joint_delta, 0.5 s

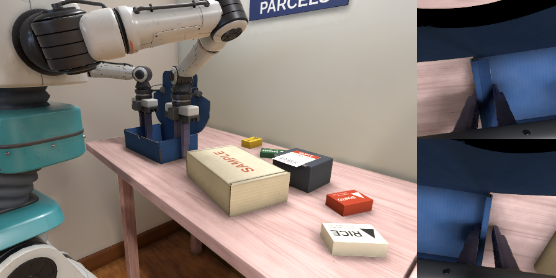R joints 106 31 -123 102 99 -62 77, 448 -148 825, 0 2 -100, -21 -98 -2, 24. L joints 82 22 -91 83 84 -85 49, 501 85 824, 0 -1 -100, -21 -98 1, 24. Torso joints 327. Base. Camera -207 -701 1110, 80 54 -27, 56 -83 1

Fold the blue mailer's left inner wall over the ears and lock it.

R593514543506592414470499 L501496498498499498501483 T499 B500500500
